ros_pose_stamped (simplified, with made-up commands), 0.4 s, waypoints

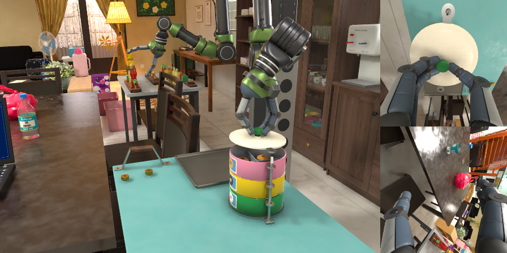R 475 -303 1087, 79 -17 -59, 58 -12 80, 126, tips 0 -75 146, 12 74 147, -12 74 147. L 316 681 1018, 0 0 -100, 100 -9 0, 14, tips 0 16 144, 12 -15 146, -12 -14 146. Base. Camera 696 1388 1288, -26 -91 -31, -96 28 -3
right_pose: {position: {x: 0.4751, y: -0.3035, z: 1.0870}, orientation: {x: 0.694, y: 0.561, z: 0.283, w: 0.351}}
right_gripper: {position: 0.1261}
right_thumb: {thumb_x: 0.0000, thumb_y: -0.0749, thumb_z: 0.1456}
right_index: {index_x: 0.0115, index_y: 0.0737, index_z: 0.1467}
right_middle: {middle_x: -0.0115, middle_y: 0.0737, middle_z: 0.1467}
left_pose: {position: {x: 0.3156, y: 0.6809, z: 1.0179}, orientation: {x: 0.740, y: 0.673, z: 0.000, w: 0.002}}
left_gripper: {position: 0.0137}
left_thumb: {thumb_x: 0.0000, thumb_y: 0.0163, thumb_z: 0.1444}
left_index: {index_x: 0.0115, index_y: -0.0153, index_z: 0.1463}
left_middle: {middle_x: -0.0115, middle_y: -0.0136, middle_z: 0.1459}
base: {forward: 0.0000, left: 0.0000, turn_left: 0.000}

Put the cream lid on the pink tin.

right_pose: {position: {x: 0.4751, y: -0.3035, z: 1.0869}, orientation: {x: 0.694, y: 0.562, z: 0.282, w: 0.350}}
right_index: {index_x: 0.0115, index_y: 0.0736, index_z: 0.1467}
right_middle: {middle_x: -0.0115, middle_y: 0.0736, middle_z: 0.1467}
left_pose: {position: {x: 0.3151, y: 0.6812, z: 1.0162}, orientation: {x: 0.740, y: 0.673, z: 0.001, w: 0.001}}
left_gripper: {position: 0.0000}
left_thumb: {thumb_x: 0.0000, thumb_y: 0.0034, thumb_z: 0.1393}
left_index: {index_x: 0.0115, index_y: -0.0029, index_z: 0.1416}
left_middle: {middle_x: -0.0115, middle_y: -0.0027, middle_z: 0.1419}
base: {forward: 0.0003, left: -0.0004, turn_left: 0.000}
